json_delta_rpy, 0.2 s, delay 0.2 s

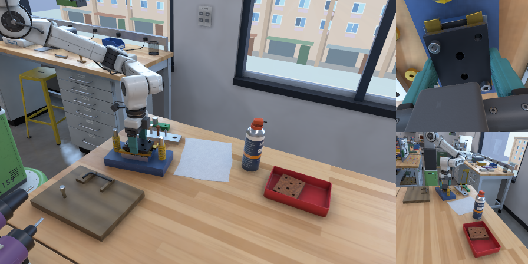R 766 45 82, 0 0 -100, 16 -99 0, 72. Base. Camera 1281 -686 667, -31 80 -51, 92 38 4

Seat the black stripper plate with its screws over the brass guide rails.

{"arm": {"grip": 0.67}}
